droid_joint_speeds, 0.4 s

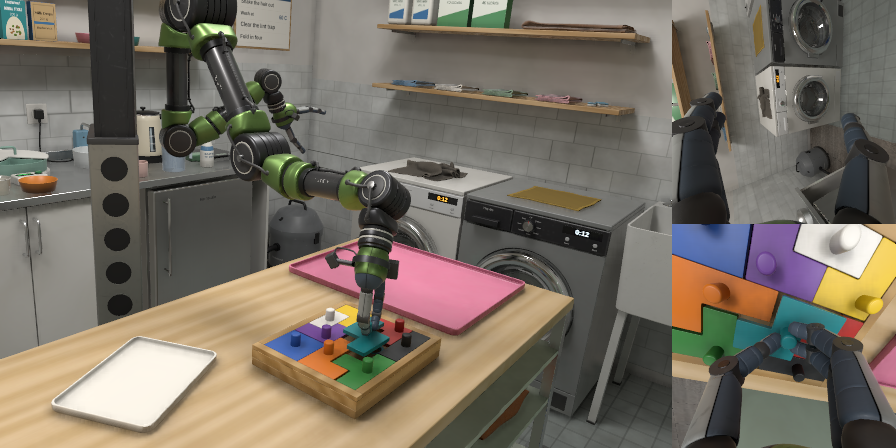R joints 63 30 64 -32 -77 -116, 302 -773 76, 3 5 -100, 57 82 6, 6, tips 0 -10 144, 12 13 146, -12 13 146. L joints 5 -8 138 -2 -106 5, 519 271 274, 88 16 -44, -44 -8 -90, 126, tips 0 75 145, 12 -74 147, -12 -74 147. Torso joints 740. Base. Camera -104 -1622 548, 35 89 -29, 94 -34 7

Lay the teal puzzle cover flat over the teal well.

[-0.02, -0.02, -0.03, -0.06, 0.07, 0.04, 1.00, 0.000, 0.000, 0.000, 0.000, 0.000, 0.000, 0.000, 0.000, 0.000, 0.00, 0.00, 0.00, 0.00, 0.00, 0.00, 0.00, 0.000, 0.000, 0.000, 0.000, 0.000, 0.000, 0.000, 0.000, 0.000, 0.000, 0.000, 0.000, 0.000]
